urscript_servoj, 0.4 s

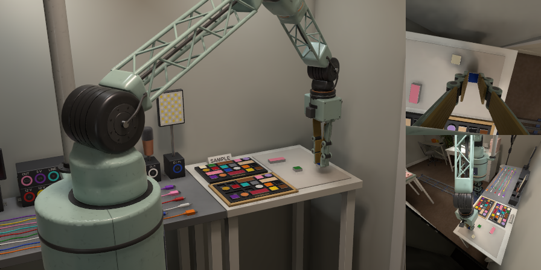R joints -25 62 76 0 42 25, 887 407 60, 1 0 -100, 2 -100 0, 27. Torso joints 226. Base. Camera -182 -1168 795, 34 88 -32, 93 -37 -4
servoj([-0.4437, 1.0874, 1.3185, -0.0010, 0.7261, 0.4277])
rq_move(216)
set_torso([0.226])
set_base([0.000, 0.000, 0.0000])

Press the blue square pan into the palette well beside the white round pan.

servoj([-0.4776, 0.9995, 1.5620, 0.0041, 0.5822, 0.4668])
rq_move(229)
set_base([0.000, 0.000, 0.0001])
